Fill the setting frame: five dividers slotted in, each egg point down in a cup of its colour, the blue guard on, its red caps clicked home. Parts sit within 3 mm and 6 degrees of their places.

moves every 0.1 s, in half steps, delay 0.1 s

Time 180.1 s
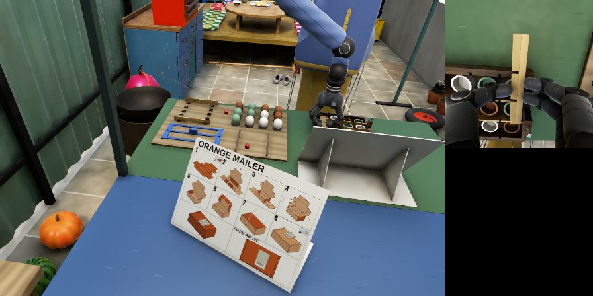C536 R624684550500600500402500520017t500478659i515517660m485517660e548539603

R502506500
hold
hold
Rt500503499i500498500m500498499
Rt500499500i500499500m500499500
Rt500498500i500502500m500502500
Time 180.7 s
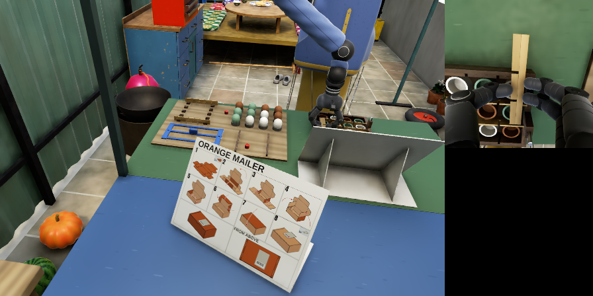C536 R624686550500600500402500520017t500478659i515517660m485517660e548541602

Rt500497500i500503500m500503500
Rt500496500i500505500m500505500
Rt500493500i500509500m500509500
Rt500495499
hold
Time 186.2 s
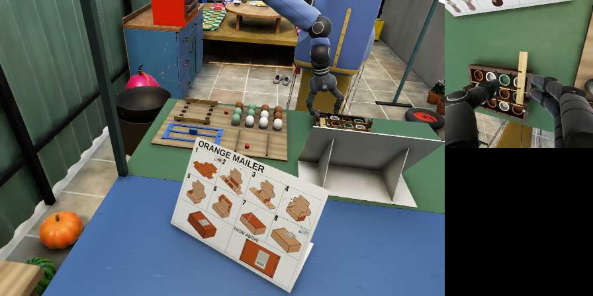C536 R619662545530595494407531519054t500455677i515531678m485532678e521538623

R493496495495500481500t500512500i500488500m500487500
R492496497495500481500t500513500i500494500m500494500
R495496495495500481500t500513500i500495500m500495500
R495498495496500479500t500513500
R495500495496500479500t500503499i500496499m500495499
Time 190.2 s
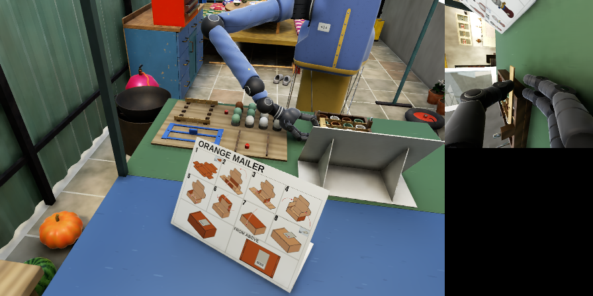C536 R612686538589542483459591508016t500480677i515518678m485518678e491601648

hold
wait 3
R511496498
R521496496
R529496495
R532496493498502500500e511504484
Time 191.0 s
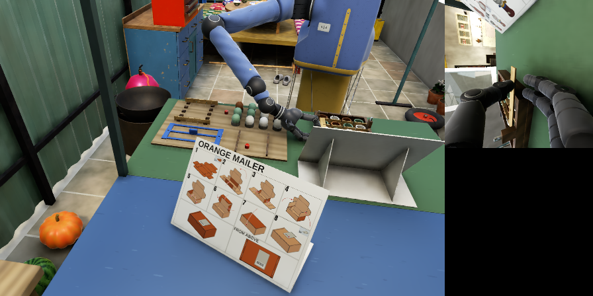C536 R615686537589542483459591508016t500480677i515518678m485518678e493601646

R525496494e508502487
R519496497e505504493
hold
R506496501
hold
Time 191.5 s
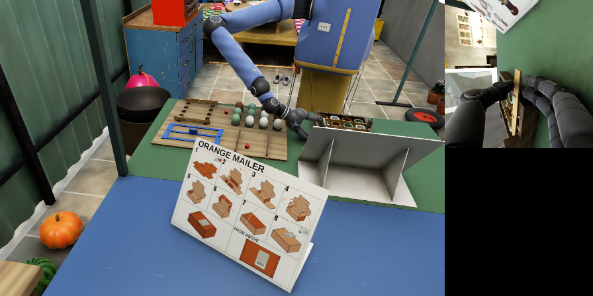C536 R618686536589542482459591508016t500480677i515518678m485518678e494601644

hold
R502498500t500504500i500497500m500497500
Rt500505500i500496500m500496500
Rt500505500i500496500m500496500
Rt500505500i500496500m500496500
Rt500505500i500496500m500496500
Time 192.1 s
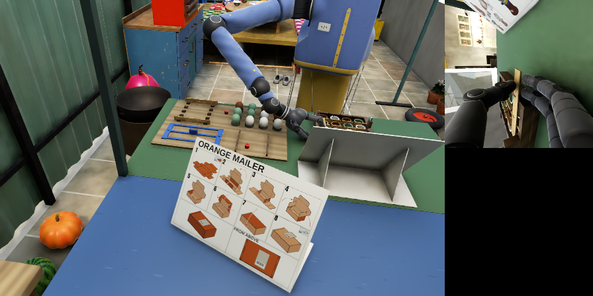C536 R619686536589541482459591508009t500484677i515515678m485515678e494601644

Rt500505500i500496500m500496500
Rt500500499i500501500m500496500
Rt500499499i500501500m500495500
Rt500503499i500499500m500500499
Rt500510497i500493498m500496498
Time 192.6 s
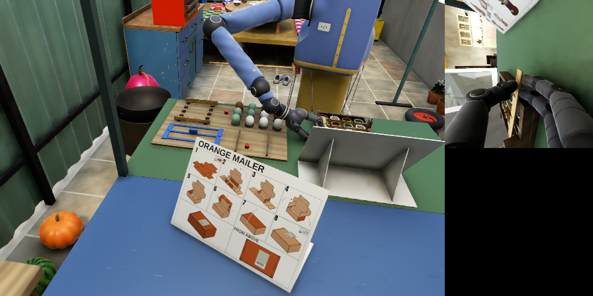C536 R619686536589541482459591508004t500486677i515514678m485510678e494601644

Rt500517493i500487495m500492496
Rt500520490i500484493m500487494
hold
R502496500t500518491
R502492500
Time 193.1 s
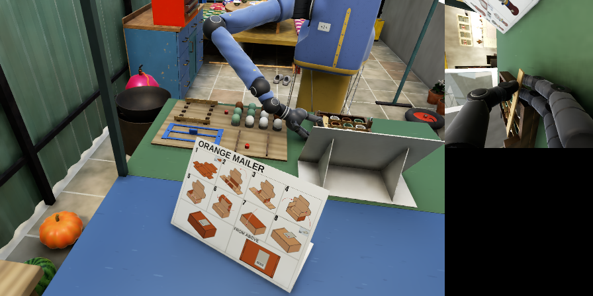C536 R619686536589541482459591508000t500489676i515512678m485509677e494601644

R502484502
R502476502
R502462500
R504450501
R504446501
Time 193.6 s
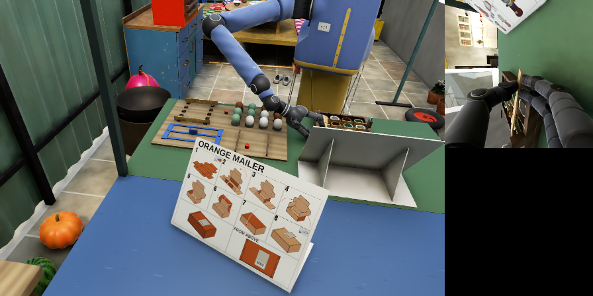C536 R618680536589542482459591508000t500489676i515511677m485509677e492598645

R502450500
R502462500
R502474500
hold
R502494500
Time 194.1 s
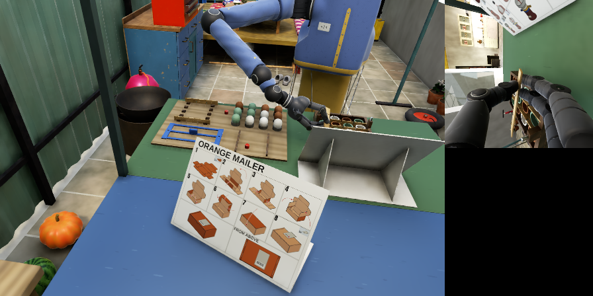C536 R619670536589542482459591508000t500489676i515511677m485509677e491594646

hold
hold
R516496503501498504500
R529494507503498509500
R539490507505498517500
R541490507508498526500
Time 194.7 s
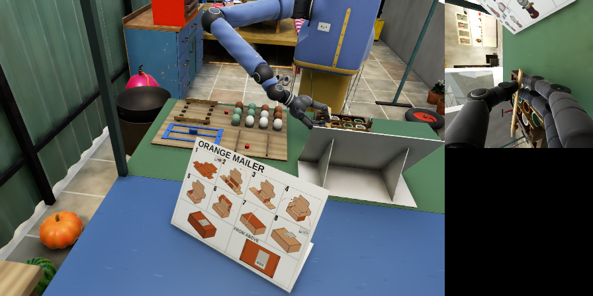C536 R622670537588545483456589508000t500489676i515511677m485509677e493590643

R545490508509498532500
R545490508508498536500
R545488510510496538500e554410436
R547488508510496538500e567406431
R547490508510496538500
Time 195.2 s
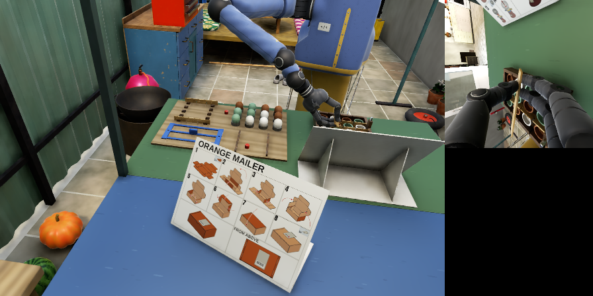C536 R632669539571570489432572513000t500489676i515511677m485509677e506569628

R547490508510496538500
R547492508510496538500
R547494508510498538500
R549494509510498538500
R549496509510496538500
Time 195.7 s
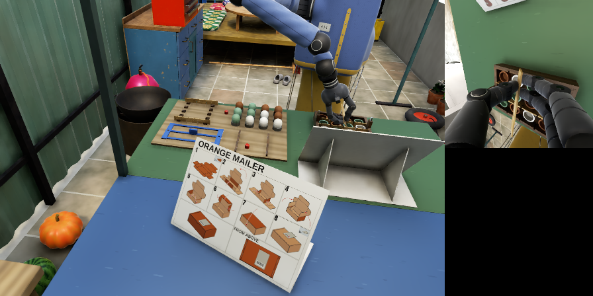C536 R642668541548588496413548515000t500489676i515511677m485509677e524552614

R549500509510496538500
R547502508509498540500
R547504508509498540500
R547508508510496538500
R547512508508496536500e654470458
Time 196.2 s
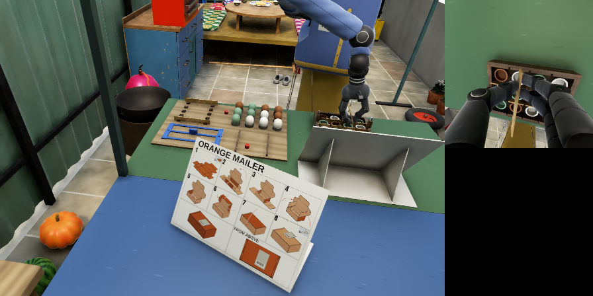C536 R654669544512599505402511515000t500489676i515511677m485509677e566535597

R543516508507496532500
R541522507506498525500
R537528509505500517500
R523528506
R508520503499498504500
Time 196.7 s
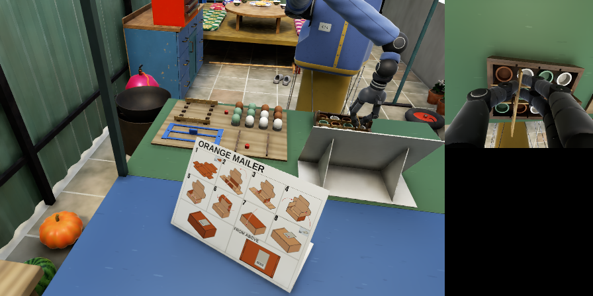C536 R662674545491599511401489513000t500489676i515511677m485509677e591534591

R500510502
hold
hold
hold
hold
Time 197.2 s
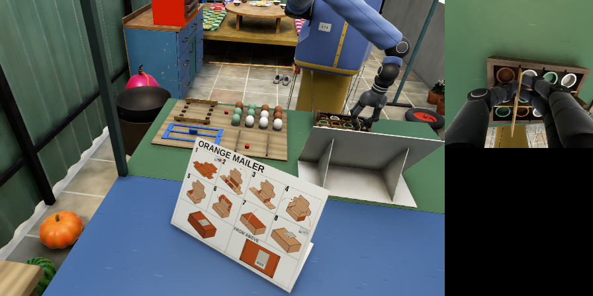C536 R663677546489599510402488513000t500489676i515511677m485509677e594536590

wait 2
R500500500498500500500
R500504498494502501500
R501504496493502503500
R502504498493500503500
R502504500
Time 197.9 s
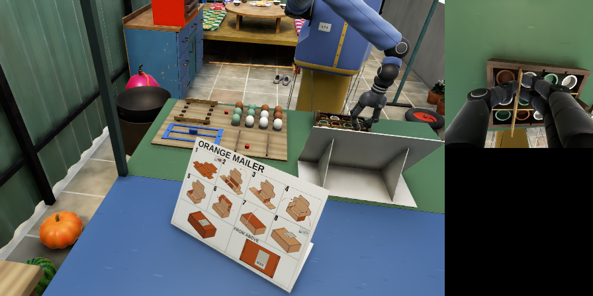C536 R663678544488599506402487514000t500489676i515511677m485509677e594536590

R502504502498500500500
R498504502
hold
R496500501
R498500502
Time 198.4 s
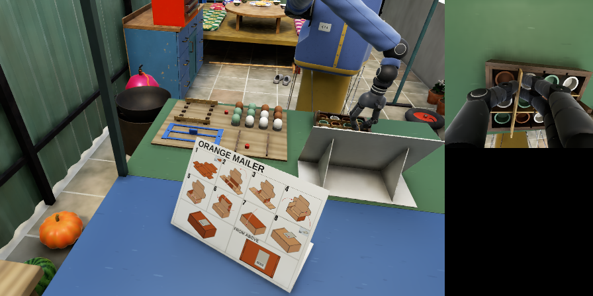C536 R663680545488599506402488514000t500489676i515511677m485509677e593536590

R499502506
R503504507
R503504505502500500500
R504504503
R504502501502500498500
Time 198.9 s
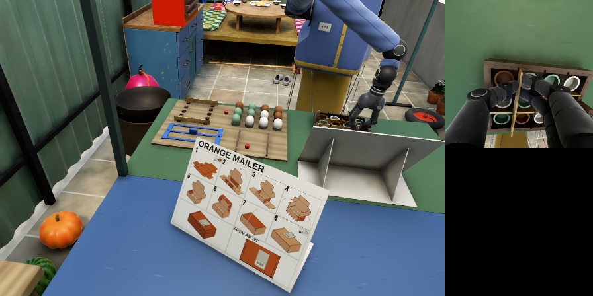C536 R663681545488599507402487514000t500489676i515511677m485509677e593538589

R504500501
R504500501502498500500
hold
R502502502
R498502502500502500500
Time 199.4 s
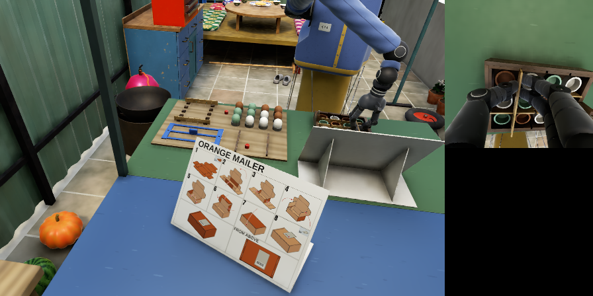C536 R663682545488599508402487513000t500489676i515511677m485509677e594538589

R498506500502502498500
R500506498504500499500
R502506500
hold
hold
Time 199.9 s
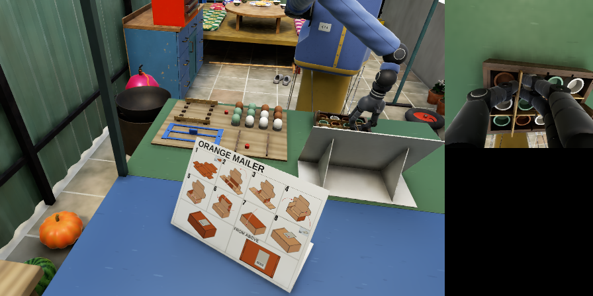C536 R663683545489599510402488513000t500489676i515511677m485509677e594540588

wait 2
Rt500509496i500493497m500493497
Rt500501500i500499500m500499500
Rt500498500i500501500m500501500
R502498500t500497500i500502500m500503500
Rt500497500i500504500m500504500
